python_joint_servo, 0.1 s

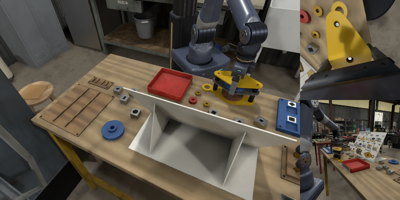R joints 13 24 89 0 66 -48, 469 -95 73, 0 -1 -100, -58 81 0, 101. Torso joints 380. Camera 916 -630 607, -67 22 -70, 36 93 -6
arm.servo_j([0.225, 0.422, 1.561, -0.006, 1.157, -0.846])
arm.gripper.move(0.101)
torso.move(0.380)

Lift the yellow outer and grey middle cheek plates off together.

arm.servo_j([0.225, 0.379, 1.507, -0.006, 1.248, -0.846])
arm.gripper.move(0.091)
torso.move(0.381)
